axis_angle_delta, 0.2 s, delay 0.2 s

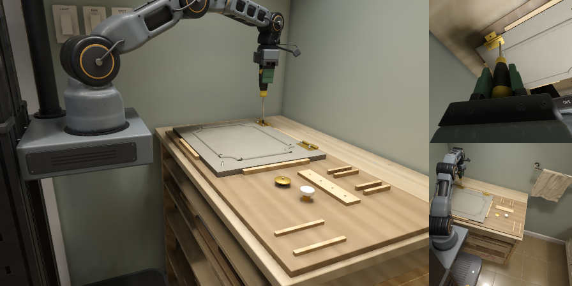R 648 164 206, -1 0 -100, -26 -96 0, 32. Base. Camera 50 -822 362, 36 87 -33, 93 -37 1

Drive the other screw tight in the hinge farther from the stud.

position: 0.1 -0.2 0.0; rotation: 0.01 0.00 1.00 53.6; gripper: 0.1
base: 0.0 0.0 0.0
